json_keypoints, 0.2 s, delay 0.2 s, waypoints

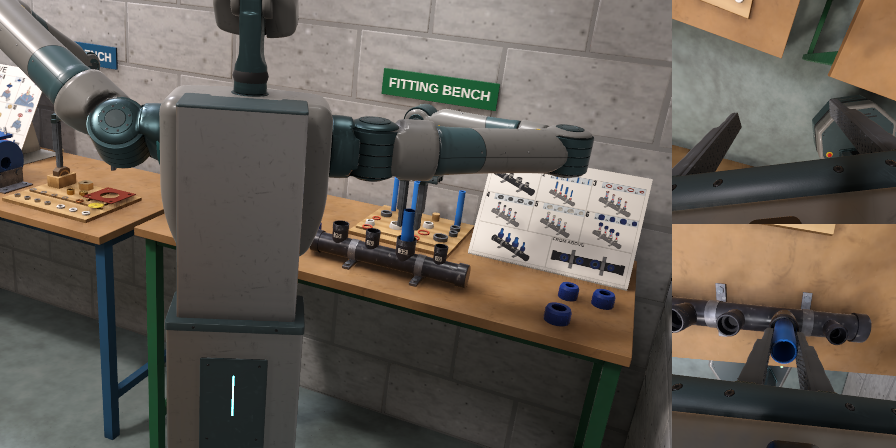R 354 -389 140, 0 0 -100, -50 -87 0, 31. L 569 447 179, 0 0 -100, 0 -100 0, 128. Base. Camera -1213 -61 717, 93 -9 -35, -6 -99 8
{"right": {"points": [354.2, -389.2, 259.5, 367.2, -367.4, 139.5, 341.6, -411.5, 139.5]}, "left": {"points": [569.2, 447.5, 298.9, 569.0, 373.4, 179.0, 569.0, 521.4, 178.9]}, "base": [0.0, 0.0, 0.000]}

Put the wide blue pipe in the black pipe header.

{"right": {"points": [353.9, -389.7, 257.5, 371.4, -360.0, 137.6, 337.3, -418.8, 137.3]}, "left": {"points": [569.2, 448.0, 298.4, 569.0, 373.9, 178.5, 569.0, 521.9, 178.3]}, "base": [-0.1, -0.5, 0.000]}
